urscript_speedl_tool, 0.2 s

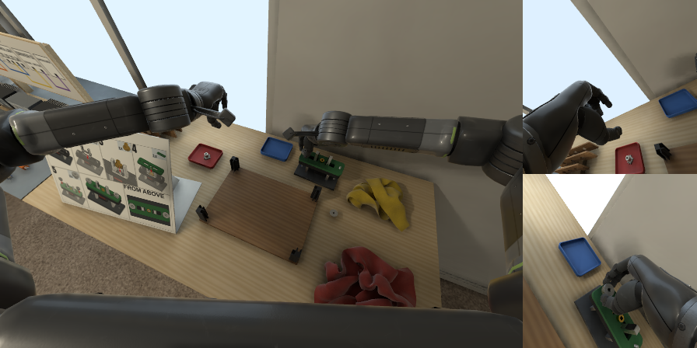R 147 526 451, 0 100 0, -6 0 100, 17, tips 14 31 124, 24 62 125, 6 65 125, -9 40 58, -21 40 53. L -111 373 450, 8 93 35, -24 36 -90, 26, tips 15 -18 125, 15 -75 126, 6 -43 74, -10 -40 66, -21 -39 60. Base. Head 2 55. Camera 625, 0 83 56, 100 0 0

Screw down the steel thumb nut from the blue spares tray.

speedl(in_tool([0.003, 0.005, 0.000, 0.00, -0.01, 1.94]), a=5) # right
rq_move(249) # right
set_thumb([0.000, 0.000, 0.000]) # right
set_index([0.000, 0.000, 0.000]) # right
set_middle([0.000, 0.000, 0.000]) # right
set_ring([0.000, 0.000, 0.000]) # right
set_little([-0.001, 0.002, -0.006]) # right
speedl(in_tool([0.000, 0.000, 0.000, 0.00, 0.00, 0.00]), a=5) # left
rq_move(186) # left
set_thumb([0.000, 0.000, 0.000]) # left
set_index([0.000, 0.000, 0.000]) # left
set_middle([0.000, 0.000, 0.000]) # left
set_ring([0.000, 0.000, 0.000]) # left
set_little([0.000, 0.000, 0.000]) # left
set_base([0.000, 0.000, 0.00])
set_head([0.00, 0.00])
